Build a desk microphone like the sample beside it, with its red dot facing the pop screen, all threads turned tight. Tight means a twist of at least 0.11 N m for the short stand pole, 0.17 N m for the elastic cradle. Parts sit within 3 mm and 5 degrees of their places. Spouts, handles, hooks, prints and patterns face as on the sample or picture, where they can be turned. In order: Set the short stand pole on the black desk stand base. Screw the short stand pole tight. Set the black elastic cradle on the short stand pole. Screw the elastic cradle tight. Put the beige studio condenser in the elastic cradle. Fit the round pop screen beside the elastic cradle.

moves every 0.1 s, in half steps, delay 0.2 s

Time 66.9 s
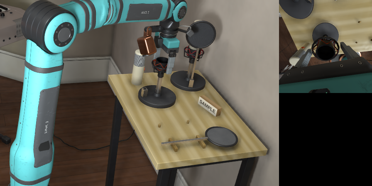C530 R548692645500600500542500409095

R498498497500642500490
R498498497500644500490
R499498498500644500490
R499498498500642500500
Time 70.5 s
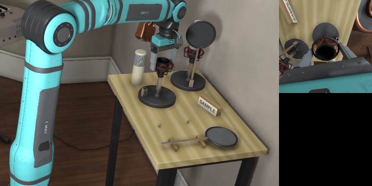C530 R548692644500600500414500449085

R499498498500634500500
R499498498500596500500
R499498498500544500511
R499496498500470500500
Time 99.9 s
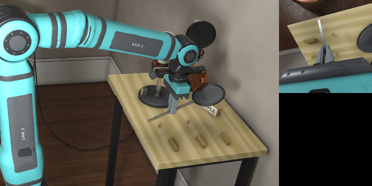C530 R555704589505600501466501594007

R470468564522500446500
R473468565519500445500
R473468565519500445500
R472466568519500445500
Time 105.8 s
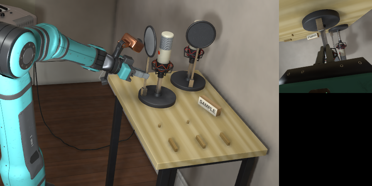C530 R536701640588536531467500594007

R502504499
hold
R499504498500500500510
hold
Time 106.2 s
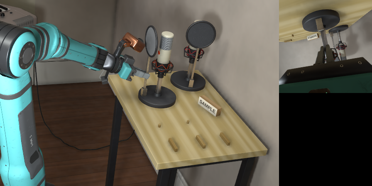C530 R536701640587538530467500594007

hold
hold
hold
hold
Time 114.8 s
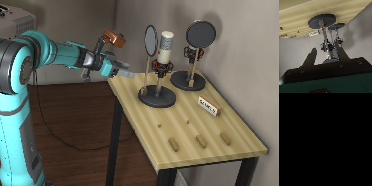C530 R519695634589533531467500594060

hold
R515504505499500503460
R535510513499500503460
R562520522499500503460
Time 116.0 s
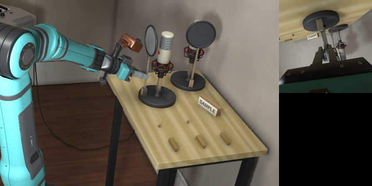C530 R535701640588536531467500594019

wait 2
R500498496
R500498493
hold
R498498494
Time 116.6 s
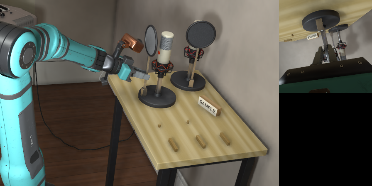C530 R536701640588536531467500595019

R500498496
hold
hold
hold
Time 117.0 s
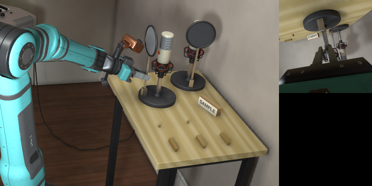C530 R536701639588536531467500595019

hold
hold
hold
R497496499
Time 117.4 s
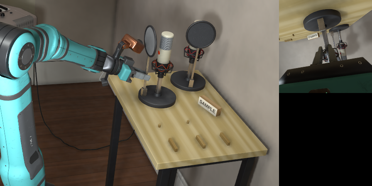C530 R536701639588536531467500595019

R497496502
R494496506
R497498507
hold
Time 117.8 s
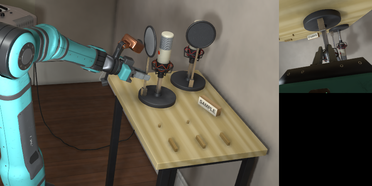C530 R536701639588536531467500595019

hold
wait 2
R496498498500500500481
hold
hold
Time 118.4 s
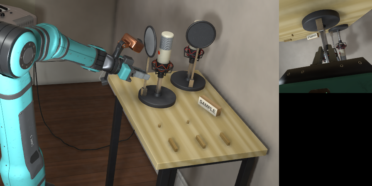C530 R536701640588536531467500595019

R499498498
R500498500499500503500
R502498499499500506500
R503498501
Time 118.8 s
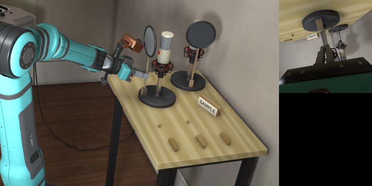C530 R536701640588536531467500595007

R502502499498500504500
hold
hold
R499502498500500500510
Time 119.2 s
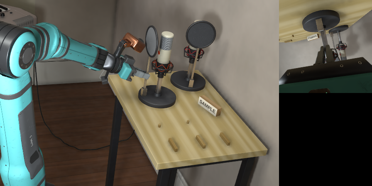C530 R536701640587539530467500595007

hold
hold
hold
hold
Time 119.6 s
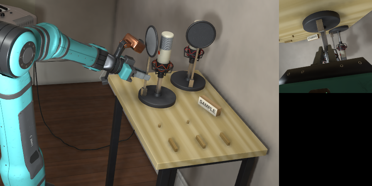C530 R536702640587539530467499595017

hold
hold
R499494498
hold
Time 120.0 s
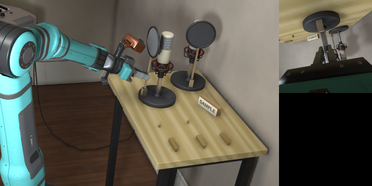C530 R536702640587539530467500595017

R499494498
hold
hold
R498496504
R495496508
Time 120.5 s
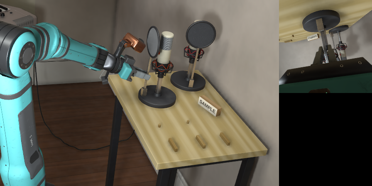C530 R536701640587539530467500595017

R495498508
R496498505
hold
R498496501
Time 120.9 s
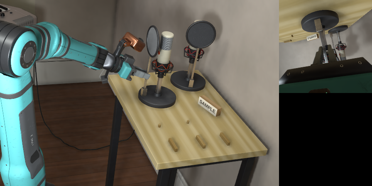C530 R536701642587539530467500595017

hold
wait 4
R498498497
R500498493
R501498487
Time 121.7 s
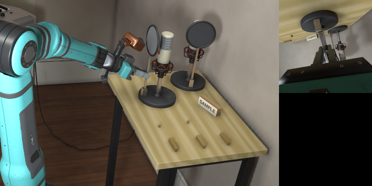C530 R536701642587539530467500595017

hold
hold
hold
hold
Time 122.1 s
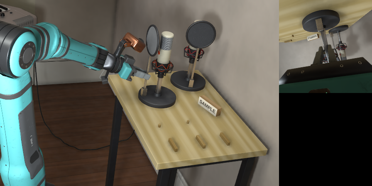C530 R536701641587539530467500595017

R499498498500500500483
hold
hold
hold
R497498499
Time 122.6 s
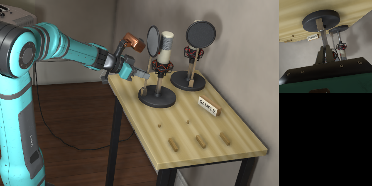C530 R536701640587539530467500595007

R494498499502500496500
R494498499501500494500
R496502498
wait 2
R499502498500500500510
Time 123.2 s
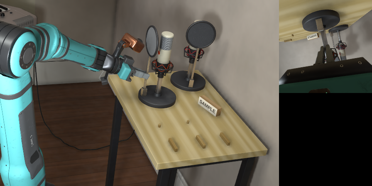C530 R536701640588537530467500595007

hold
hold
hold
hold
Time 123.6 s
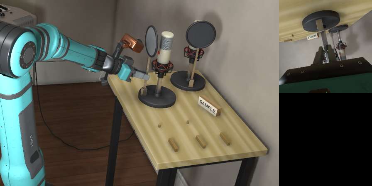C530 R536701640588536530467500594017

hold
hold
R499494498
hold
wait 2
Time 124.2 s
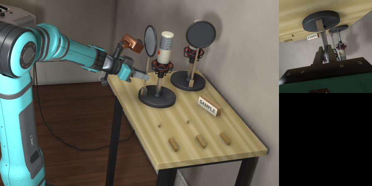C530 R536701640588536530467500595017

hold
R500496496
R500496493
hold
R498498494
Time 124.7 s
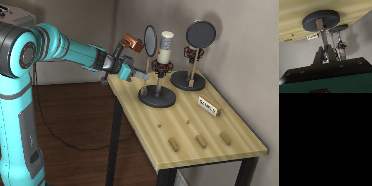C530 R536701640588536530467500595017

hold
R500498496
hold
hold
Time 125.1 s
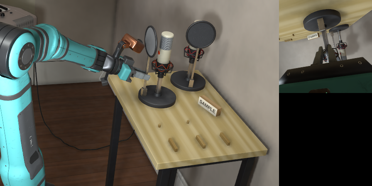C530 R536701639588536530467500595017

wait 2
R497498499
R498498501
R496498505
R495498508
hold
